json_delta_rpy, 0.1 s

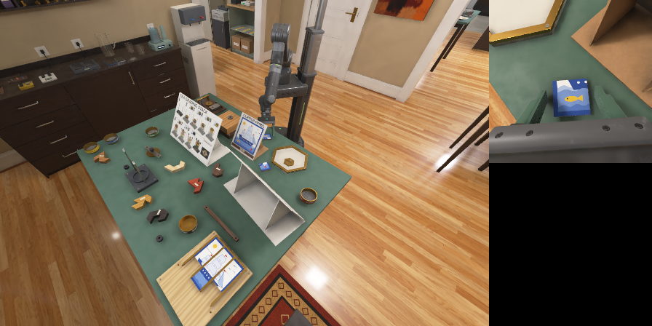R 342 549 841, 6 57 -82, 99 -11 0, 74. Base. Camera 711 1569 1728, -14 -66 -73, -98 21 -1

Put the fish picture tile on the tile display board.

{}
